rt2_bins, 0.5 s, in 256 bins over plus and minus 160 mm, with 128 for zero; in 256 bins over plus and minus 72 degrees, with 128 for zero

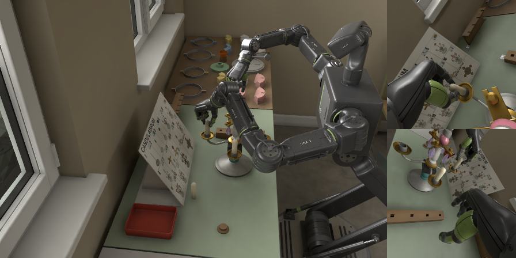R 446 -213 212, 2 6 -100, 50 86 6, 47, tips 15 5 125, 15 89 126, 7 43 74, -10 40 66, -22 39 60. L 559 57 216, 1 0 -100, -86 51 0, 6, tips 17 -32 124, 16 -61 125, 7 -45 63, -10 -43 56, -22 -42 50. Base. Camera 418 1376 1106, 12 -81 -57, -99 -14 -2

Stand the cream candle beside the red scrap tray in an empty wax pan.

0 128 128 128 128 128 128 130 128 128 128 128 128 128 128 128 128 128 128 128 128 128 128 128 130 136 128 128 128 212 126 147 132 126 109 133 128 128 130 128 128 129 128 129 129 128 128 128
